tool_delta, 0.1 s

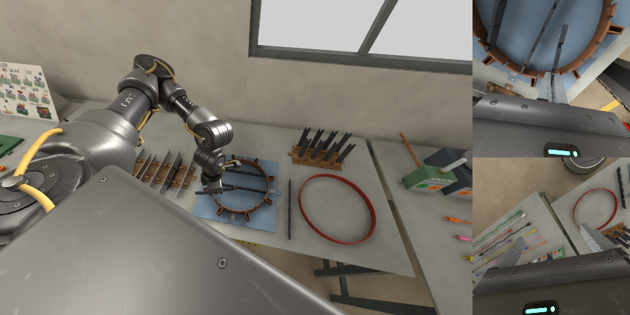R 596 232 6, 0 100 0, -87 0 50, 110. L -76 600 292, 1 100 0, 15 0 -99, 5. Base. Head 30 53. Camera 692, 0 80 60, 100 0 0

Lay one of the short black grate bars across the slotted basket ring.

R500500500500500500500 L535524499500500521495 B500500500
